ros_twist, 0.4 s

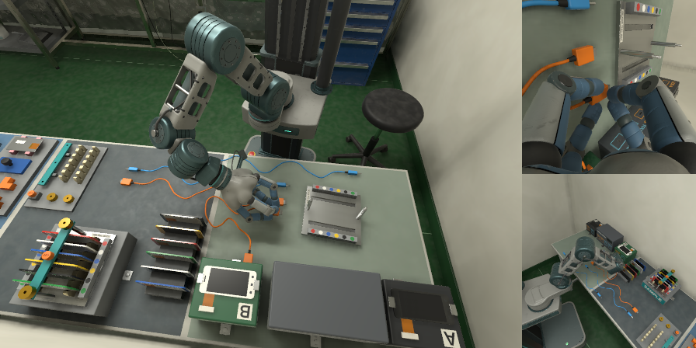R 531 148 60, -11 76 -64, 64 54 54, 13, tips 0 -22 157, 10 0 153, 0 10 153, -27 0 159. Base. Camera 822 217 689, -51 -18 -84, -34 94 0

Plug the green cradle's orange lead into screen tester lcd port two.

twist: {linear: {x: 0.003, y: 0.003, z: 0.042}, angular: {x: 0.00, y: 0.00, z: -0.01}}
gripper: {position: 0.000}
thumb: {thumb_x: 0.000, thumb_y: 0.000, thumb_z: 0.000}
index: {index_x: 0.000, index_y: 0.000, index_z: 0.000}
middle: {middle_x: 0.000, middle_y: 0.000, middle_z: 0.000}
ring: {ring_x: 0.000, ring_y: 0.000, ring_z: 0.000}
cmd_vel: {linear: {x: 0.000, y: 0.000}, angular: {z: 0.000}}
